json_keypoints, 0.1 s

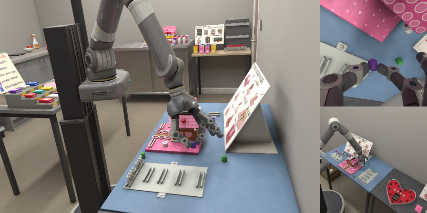R 458 -391 84, 23 -23 -94, 94 32 15, 13, tips 0 -20 175, 30 94 176, 0 16 177, -30 95 176. Base. Camera 410 -1261 546, -6 94 -34, 100 4 -9
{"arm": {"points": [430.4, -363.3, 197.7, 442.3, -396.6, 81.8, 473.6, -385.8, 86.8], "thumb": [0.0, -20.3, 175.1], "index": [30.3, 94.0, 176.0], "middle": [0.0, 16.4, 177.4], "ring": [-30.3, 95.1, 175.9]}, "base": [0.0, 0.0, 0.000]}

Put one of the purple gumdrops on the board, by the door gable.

{"arm": {"points": [430.5, -363.4, 217.8, 448.6, -394.4, 102.8, 467.3, -388.0, 105.8], "thumb": [0.0, -12.5, 172.5], "index": [30.3, 94.1, 175.9], "middle": [0.0, 3.7, 172.7], "ring": [-30.3, 94.9, 176.0]}}
